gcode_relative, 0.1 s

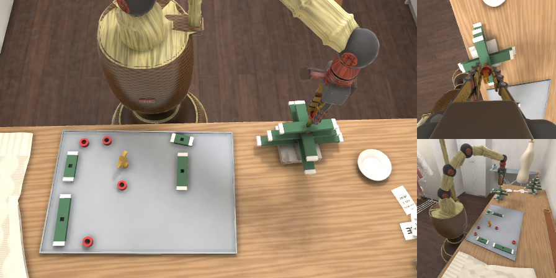R 469 526 212, 0 -1 -100, 98 -18 1, 25. Base. Camera 955 174 1080, -43 5 -90, 3 100 4

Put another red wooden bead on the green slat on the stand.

G91 G1 X0.6 Y-0.3 Z-10.2 A0.0 B0.0 C0.0 S0.0
